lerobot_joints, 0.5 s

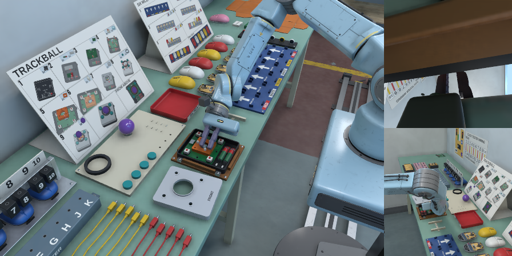R joints 40 74 44 115 34 31 23, 487 130 48, -2 89 -45, -100 -2 -1, 14. Torso joints 579. Camera 218 753 680, 34 -68 -65, -90 -44 0
{"j1.pos": 39.5, "j2.pos": 73.8, "j3.pos": 44.0, "j4.pos": 115.5, "j5.pos": 34.2, "j6.pos": 30.7, "j7.pos": 23.0, "grip.pos": 19, "t1.pos": 579.5}

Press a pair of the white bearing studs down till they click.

{"j1.pos": 24.2, "j2.pos": 58.0, "j3.pos": 32.1, "j4.pos": 115.7, "j5.pos": 29.5, "j6.pos": 27.5, "j7.pos": 31.6, "grip.pos": 39, "t1.pos": 579.4}
